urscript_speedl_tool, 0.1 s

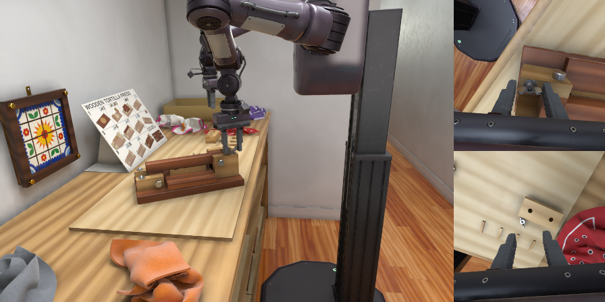R -82 270 1457, 0 100 0, -32 0 95, 38. L 5 329 990, 1 100 0, -92 1 -38, 38. Base. Camera 1279, -1 32 95, 100 4 0

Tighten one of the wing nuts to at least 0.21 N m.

speedl(in_tool([0.000, 0.000, 0.000, 0.00, 0.00, 0.00]), a=5) # right
rq_move(166) # right
speedl(in_tool([0.000, 0.000, 0.000, -0.03, 0.00, -2.10]), a=5) # left
rq_move(167) # left
set_base([0.000, 0.000, 0.00])
